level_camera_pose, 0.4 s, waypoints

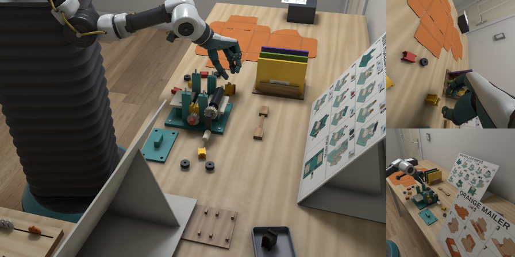R 104 644 1116, 39 87 -32, 63 0 77, 30, tips 15 24 124, 24 69 125, 6 70 125, -10 40 66, -22 39 59. Base. Camera 720, -1 61 79, 100 1 0
R526661529539587468563500577030t500500500i500500500m500500500r500500500l500500500 B500500500

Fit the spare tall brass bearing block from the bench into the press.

R526668528538587468564500577028t500502500i500498500m500498500
